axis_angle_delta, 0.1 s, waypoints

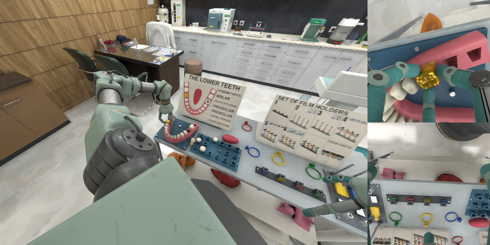R 436 -120 256, 0 0 -100, 0 100 0, 142, tips 0 -82 147, 71 41 147, -71 41 147. L 325 609 49, -3 -7 -100, 72 69 -7, 27, tips 0 19 145, 19 -11 145, -20 -11 146. Base. Head 54 46. Camera 72 68 647, 40 56 -72, 81 -58 0

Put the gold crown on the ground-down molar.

right position: 0.0 0.0 0.0; rotation: 0.73 -0.68 -0.02 0.1
left position: 0.0 -0.1 0.1; rotation: 0.61 -0.48 0.63 0.2; gripper: 1.3; index: 0.0 0.0 0.0; middle: 0.1 0.0 -0.1
base: 0.0 0.0 0.0
